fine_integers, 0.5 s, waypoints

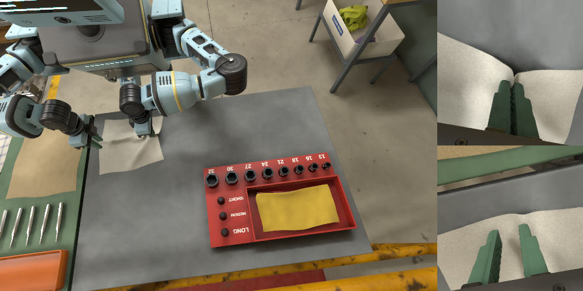R 421 -97 35, -1 6 -100, -100 -2 1, 21. L 416 112 45, 1 -5 -100, 100 3 1, 3. Base. Camera 838 361 775, -42 0 -91, 12 99 -6
42146,-9746,3507,-22224,21684,782,2143,41623,11191,4479,21606,22197,-517,289,0,0,0

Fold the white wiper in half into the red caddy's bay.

41921,-9555,3269,-22205,21659,737,4404,41618,11192,4449,21613,22208,-519,549,3,11,0
